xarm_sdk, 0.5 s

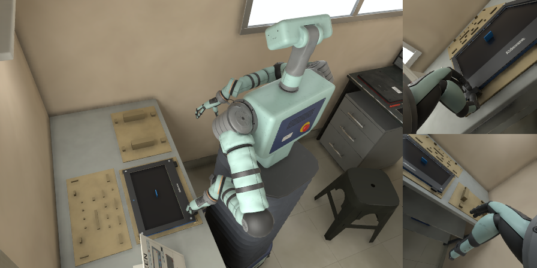R 326 41 995, 2 3 -100, 53 84 3, 81, tips 13 -10 103, 18 89 104, 3 89 106. L 7 330 848, 5 -4 -100, -21 -98 3, 4, tips 15 -26 90, 15 -49 91, 6 -37 56. Base. Camera -448 761 2005, 51 -45 -73, -59 -80 9
right.set_servo_cartesian([326.0, 41.0, 994.9, 178.1, 0.1, 147.7])
right.set_gripper_position(850)
right.move_thumb(12.7, -10.4, 103.3)
right.move_index(17.8, 89.0, 104.3)
right.move_middle(3.1, 89.3, 105.7)
left.set_servo_cartesian([6.8, 330.1, 847.7, 178.5, -3.1, -12.3])
left.set_gripper_position(42)
left.move_thumb(14.9, -26.2, 90.4)
left.move_index(15.3, -48.7, 91.5)
left.move_middle(5.6, -36.8, 55.9)
base.move(0.0, 0.0, 0.0)

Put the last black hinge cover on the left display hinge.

right.set_servo_cartesian([326.1, 41.0, 994.8, 178.2, 0.1, 147.7])
right.move_thumb(12.6, -10.3, 103.3)
right.move_middle(3.9, 88.6, 106.3)
left.set_servo_cartesian([7.8, 331.2, 847.5, 178.5, -3.1, -12.3])
left.set_gripper_position(0)
left.move_thumb(15.4, -29.3, 89.2)
left.move_index(16.2, -46.1, 90.4)
left.move_middle(5.6, -36.9, 55.8)
base.move(0.0, 0.1, 0.0)
